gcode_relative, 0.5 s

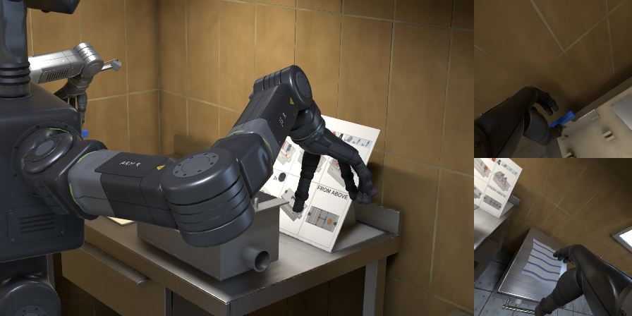R 427 -332 275, 0 0 -100, 100 0 0, 96, tips 15 -12 123, 21 106 124, 4 106 125, -13 107 122, -28 104 102. L 346 759 168, 0 0 -100, 19 -98 0, 26, tips 15 -27 124, 24 -68 126, 6 -67 125, -10 -40 66, -22 -39 60. Base. Camera -317 -1337 723, 47 83 -29, 87 -49 1

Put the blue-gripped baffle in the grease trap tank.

T2 G91 G1 X1.7 Y-1.2 Z-0.8 A-0.2 B-0.4 C0.3 S26.5
